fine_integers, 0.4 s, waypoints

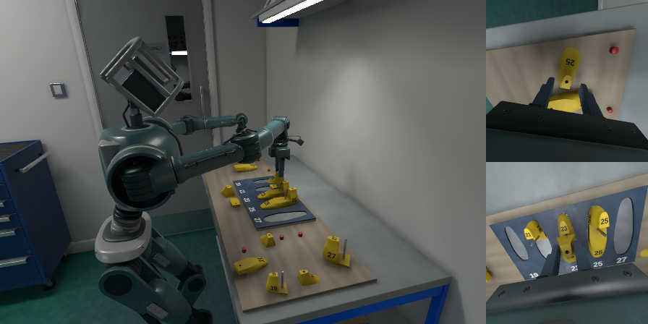R 551 54 132, 0 0 -100, 0 -100 0, 27. L 498 488 74, 1 0 -100, 93 -36 1, 47. Base. Camera 161 -929 579, 22 91 -35, 97 -24 -4
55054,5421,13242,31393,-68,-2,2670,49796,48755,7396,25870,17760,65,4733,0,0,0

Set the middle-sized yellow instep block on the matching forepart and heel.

55058,5443,11014,31393,-62,17,1595,49800,48753,6187,25869,17758,70,4733,-63,-10,-3
